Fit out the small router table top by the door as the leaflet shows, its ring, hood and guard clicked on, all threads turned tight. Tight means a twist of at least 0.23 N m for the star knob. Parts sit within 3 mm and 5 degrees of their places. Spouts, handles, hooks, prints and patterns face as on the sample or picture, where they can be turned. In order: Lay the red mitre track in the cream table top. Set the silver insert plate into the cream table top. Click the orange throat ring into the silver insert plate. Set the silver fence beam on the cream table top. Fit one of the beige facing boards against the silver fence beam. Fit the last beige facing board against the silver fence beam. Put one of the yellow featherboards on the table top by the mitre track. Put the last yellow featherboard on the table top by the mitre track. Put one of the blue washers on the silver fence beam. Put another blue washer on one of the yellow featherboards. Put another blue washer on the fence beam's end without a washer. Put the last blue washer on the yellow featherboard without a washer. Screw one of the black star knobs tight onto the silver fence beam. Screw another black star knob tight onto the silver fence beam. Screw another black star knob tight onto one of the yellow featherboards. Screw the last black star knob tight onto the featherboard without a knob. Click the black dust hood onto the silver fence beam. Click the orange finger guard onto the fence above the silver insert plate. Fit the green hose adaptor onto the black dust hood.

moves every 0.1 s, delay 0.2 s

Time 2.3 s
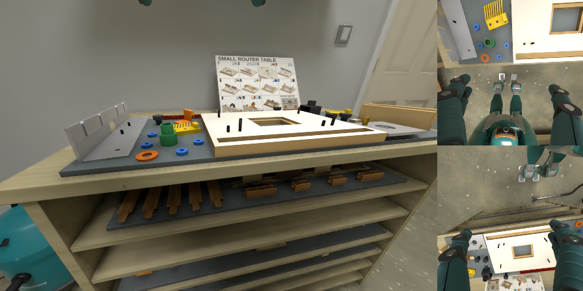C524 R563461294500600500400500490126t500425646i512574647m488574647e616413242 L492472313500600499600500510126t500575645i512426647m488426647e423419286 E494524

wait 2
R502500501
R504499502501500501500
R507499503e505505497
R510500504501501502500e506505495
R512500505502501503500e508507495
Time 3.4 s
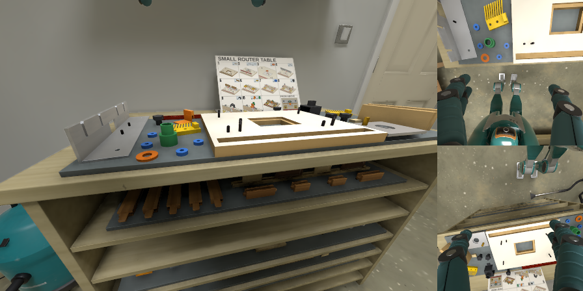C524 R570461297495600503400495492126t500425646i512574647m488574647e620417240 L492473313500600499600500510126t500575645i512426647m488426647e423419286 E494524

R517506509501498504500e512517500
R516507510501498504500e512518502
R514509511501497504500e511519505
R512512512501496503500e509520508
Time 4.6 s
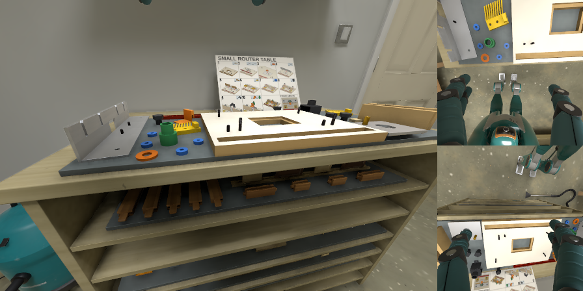C524 R581473312482598503406484470126t500425646i512574647m488574647e631439251 L492472313500600499600500510126t500575645i512426647m488426647e423419286 E494524

R491507513500490496500e493501520
R492506512500491496500e492499519
R492504511500492495500e492496516
R493503509501492495500e492495514
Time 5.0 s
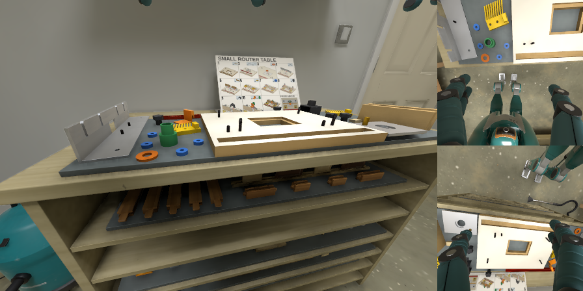C524 R578477318487599500411488457126t500425646i512574647m488574647e629441260 L492472313500600499600500510126t500575645i512426647m488426647e423419286 E494524

R494502508501493495500e493496512
R495501507501494495500e493496511
R496500507501495496500e493495509
R497500505500496497500e494495507
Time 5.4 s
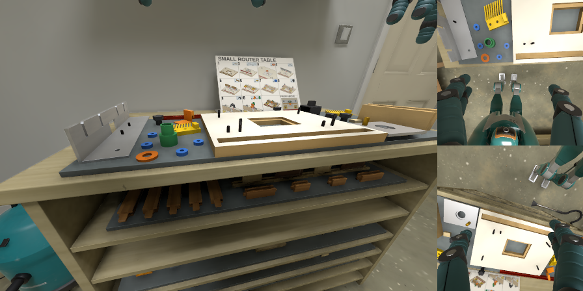C524 R576478322495600499415495447126t500425646i512574647m488574647e625440266 L492472313500600499600500510126t500575645i512426647m488426647e423419286 E494524

R497499504500497497500e496496505
R498499502501498498500
R499500501
hold
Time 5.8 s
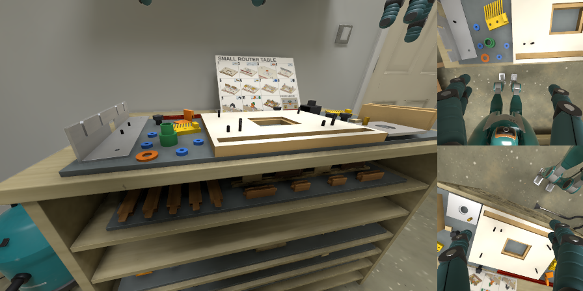C524 R574478324500600500418499442126t500425646i512574647m488574647e623437270 L492472313500600499600500510126t500575645i512426647m488426647e423419286 E494524

hold
L494500500500498500500
L487501499500496500500
L476502498500493500500
L465502498500490500500
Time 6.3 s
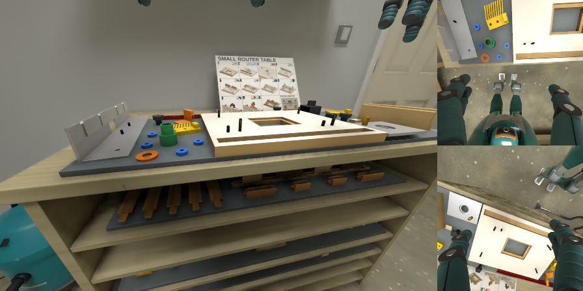C524 R574478324500600500419500442126t500425646i512574647m488574647e622437270 L491472313500600499599500511126t500575645i512426647m488426647e422419285 E494524

L453503498500487500500
L445504497500484500500
L441504496500483500500e453504473
L440503496500483500500e456505470
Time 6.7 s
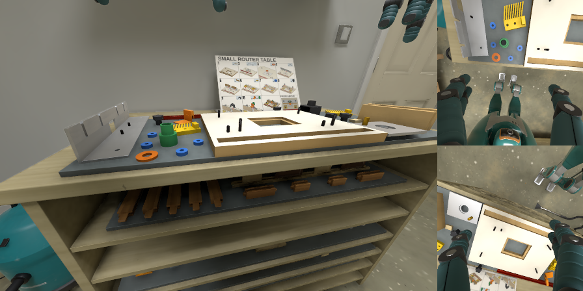C524 R574478324500600500419500442126t500425646i512574647m488574647e622437270 L476474312500600500597500525126t500575645i512426647m488426647e409420281 E494524

L441503496500483500500e459508469
L441504496500483501500e463509468
L441504496500483501500e466510467
L441504497500483500500e470512467
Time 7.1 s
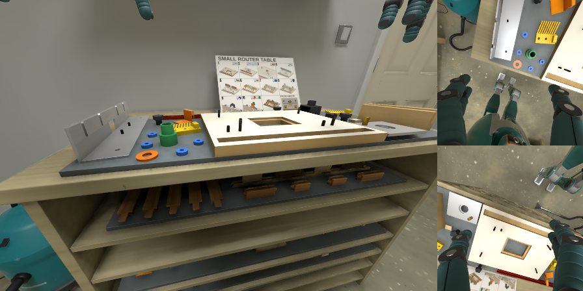C524 R574478324500600500419500442126t500425646i512574647m488574647e623437270 L451475310501600500587499549126t500575645i512426647m488426647e389423268 E494524

L441504497500483500500e473513467
L443503496500484501500e478512470
L450502497500486501500
L460503497499488500500
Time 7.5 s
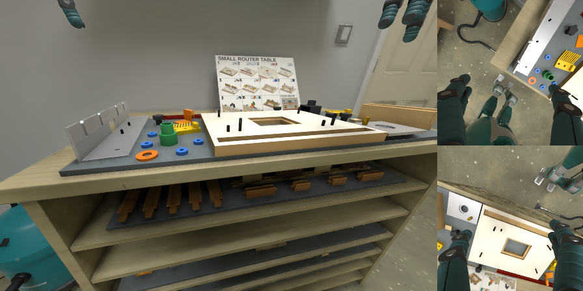C524 R574478324500600500419500442126t500425646i512574647m488574647e623437270 L425477309501600500572499570126t500575645i512426647m488426647e375428253 E494524

L473502498500492500500
L484501499500495501500
L492501500
hold
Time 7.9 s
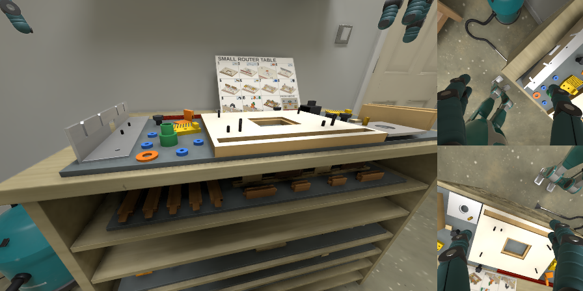C524 R574478324500600500419500442126t500425646i512574647m488574647e623437270 L407478307501600500558500581126t500575645i512426647m488426647e369432244 E494524

hold
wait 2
B501499500
B502496501
B504492502
